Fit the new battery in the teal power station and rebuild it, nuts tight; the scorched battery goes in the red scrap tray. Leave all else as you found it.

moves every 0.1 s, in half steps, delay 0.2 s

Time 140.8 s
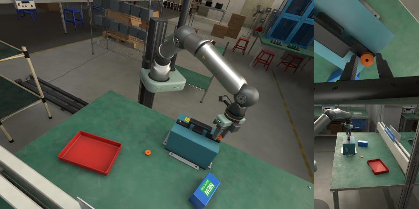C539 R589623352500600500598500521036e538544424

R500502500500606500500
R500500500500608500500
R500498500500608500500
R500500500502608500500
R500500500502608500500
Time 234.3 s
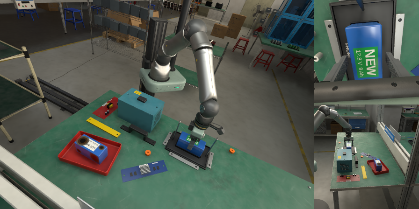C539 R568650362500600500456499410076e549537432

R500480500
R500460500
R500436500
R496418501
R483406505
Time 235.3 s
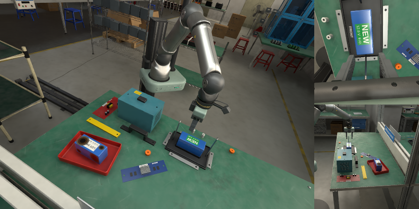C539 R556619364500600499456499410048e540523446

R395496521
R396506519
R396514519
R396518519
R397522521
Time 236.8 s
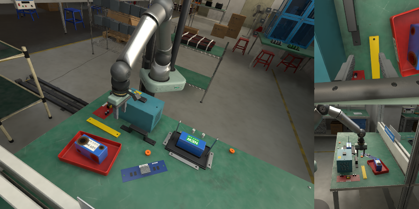C539 R470635380500600500456500410048e505525445

R428550513
R457544509
R481532504
R494516501
hold
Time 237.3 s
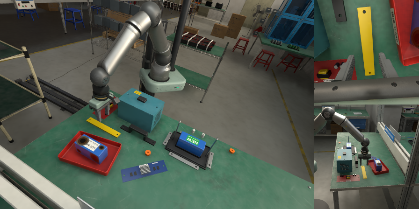C539 R453646383500600500456500410048e495532441

hold
hold
hold
R500514500
R500530498
R500550498
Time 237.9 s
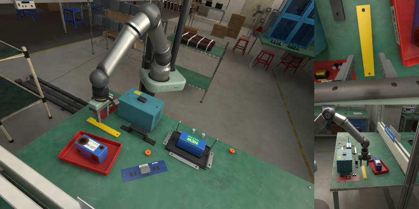C539 R453648383500600500456500410048e494533440

R500560500
R498554500
R500542498
R500528500
R500520500
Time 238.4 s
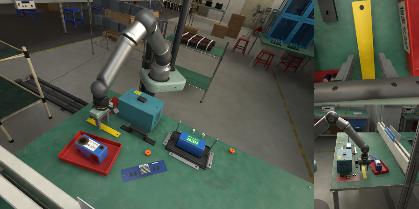C539 R453662382500600500456500410048e491540435

hold
R500502500
R500500500500500500460
R500500500500500500460
R500500500500500500461
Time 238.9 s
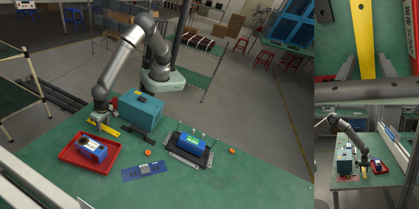C539 R453664382500600500456500410048e490541434

hold
R500496500
R500482500e510492500
R500470500
R500466500
R498470500
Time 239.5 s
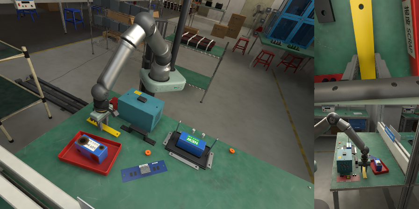C539 R453662382500600500456500410031e492539435

R500482500
hold
hold
hold
R502480498
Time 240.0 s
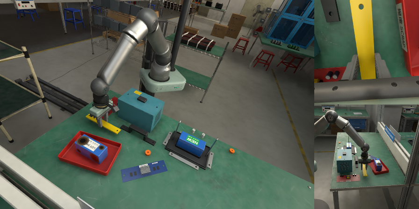C539 R453657382500600500456500410031e493537436

R509458498
R529436496
R551426490
R572430487
R585442485
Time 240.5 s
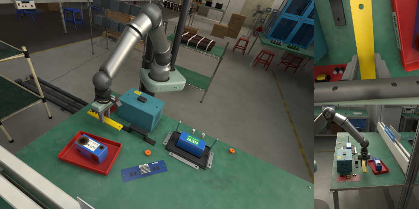C539 R459644381500600500456500410031e499530441

R594454483
R598462482
R600470480
R600476480
R600478480
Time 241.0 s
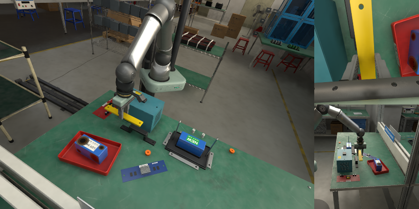C539 R483632377500600500456500410031e511523446

R602480481
R602480481
R603482479
R603482479
R602482481
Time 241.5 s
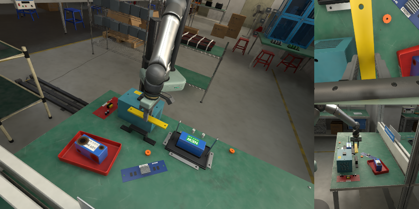C539 R514626372500600500456500410031e525520448

R602482483
R602482481
R603482479
R602482481
R602482481
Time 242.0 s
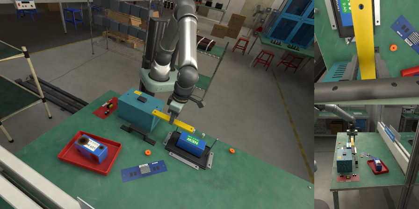C539 R543621366500600500455500410031e535521447

R598486482
R583498485e540520486
R562512488e534520485
R532522492
R509526498
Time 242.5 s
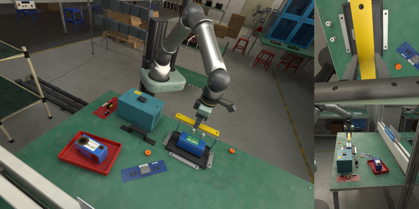C539 R567619362500600500456500410031e546526443

R500522500
R500518500
R500510500
hold
hold
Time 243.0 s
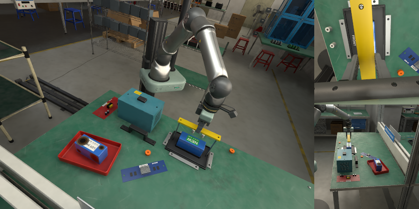C539 R569624362500600500456500410031e547528441

hold
R498512500
R498528500
R500542500
R500548500
R500552500
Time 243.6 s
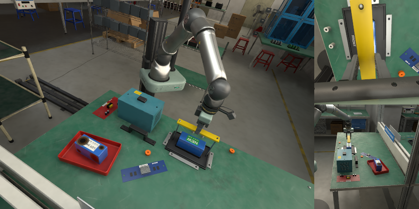C539 R568629362500600500456500410031e547530439

R500550500
R500542500
R500532500
R500522500
R500512500
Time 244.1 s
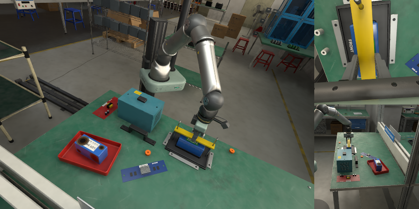C539 R568642362500600500456500410031e549534435

R500504500
R500502500500500500517
hold
hold
hold
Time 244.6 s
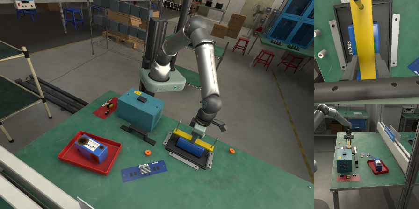C539 R569644362500600500456500410033e549535434

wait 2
R500480500
R496462499
R480456490500508500500
R458462475500516500507
R435480460500526500500
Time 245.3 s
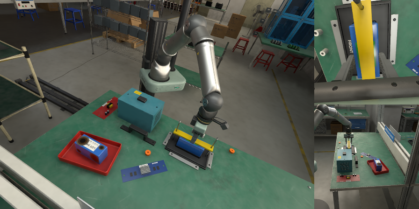C539 R568639362500600500455500411048e547533436

R417502450500534500500
R409518446502536500500
R407522446500536500500
R409522446500536500500
R409522448500536500500
